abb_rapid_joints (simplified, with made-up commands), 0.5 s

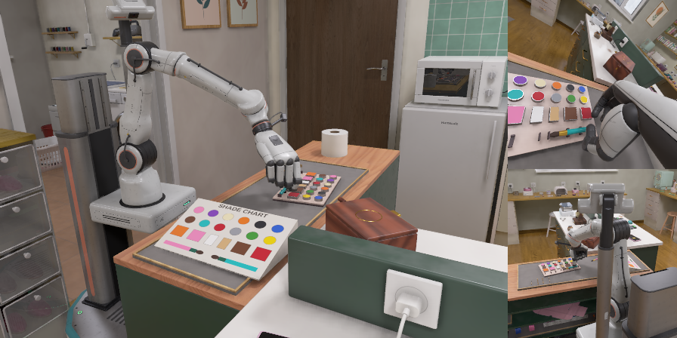R joints -9 6 112 -49 45 54, 636 21 38, 0 1 -100, 85 -52 0, 7, tips 24 46 155, 25 87 157, 9 62 105, -14 58 93, -31 56 83. Torso joints 330. Base. Camera 1099 -1121 535, -42 85 -33, 90 43 -4
MoveAbsJ [-8.7,5.6,112.1,-49.3,44.8,53.7], v10, fine, tool0;
g_MoveTo 7.1;
Set_thumb [24.2,46.1,154.8];
Set_index [24.8,87.5,157.1];
Set_middle [9.2,61.6,104.9];
Set_ring [-13.9,57.9,92.8];
Set_little [-30.9,56.2,83.0];
Set_torso [329.6];
Set_base [0.0,0.0,0.0];

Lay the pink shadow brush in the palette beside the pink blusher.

MoveAbsJ [-9.1,11.7,104.5,-58.5,61.3,68.3], v80, fine, tool0;
g_MoveTo 6.9;
Set_thumb [24.3,46.2,154.8];
Set_index [24.8,86.9,157.0];
Set_middle [9.1,61.8,105.3];
Set_ring [-13.9,57.4,93.4];
Set_little [-29.7,55.2,84.3];
